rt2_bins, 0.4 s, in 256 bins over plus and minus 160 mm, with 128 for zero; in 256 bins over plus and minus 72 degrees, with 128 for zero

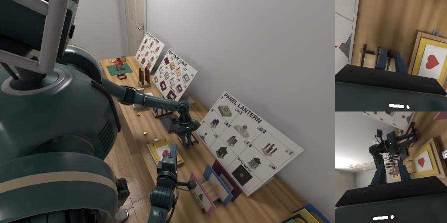R 359 -6 171, 55 81 -19, 3 -25 -97, 36. L 490 102 32, 4 -41 -91, -99 -11 1, 22. Base. Camera 164 -336 714, 31 69 -66, 93 -35 7

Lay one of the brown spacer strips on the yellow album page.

0 128 128 128 128 128 128 172 129 125 122 128 127 129 204 128 128 128
